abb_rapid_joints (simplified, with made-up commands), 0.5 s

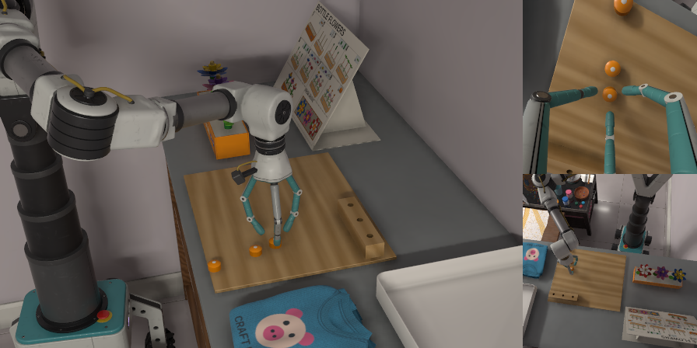R joints 69 62 -87 105 75 -77 -46, 539 -361 841, 0 0 -100, 0 100 0, 47, tips 0 -30 199, 26 15 199, -26 15 200. Torso joints 409. Base. Camera 402 -1555 1709, 8 85 -52, 99 -13 -5
MoveAbsJ [69.2,61.8,-87.3,104.6,75.3,-76.8,-45.6], v10, fine, tool0;
g_MoveTo 46.6;
Set_thumb [0.0,-29.5,199.0];
Set_index [25.6,15.0,199.4];
Set_middle [-25.8,15.1,199.8];
Set_torso [409.1];
Set_base [0.0,0.0,0.0];

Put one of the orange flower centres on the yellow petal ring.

MoveAbsJ [67.5,61.1,-87.8,103.2,74.1,-75.0,-45.8], v40, fine, tool0;
g_MoveTo 20.6;
Set_thumb [0.0,-15.9,197.9];
Set_index [11.7,6.5,197.4];
Set_middle [-11.4,6.6,197.3];
Set_base [0.0,-0.2,0.0];
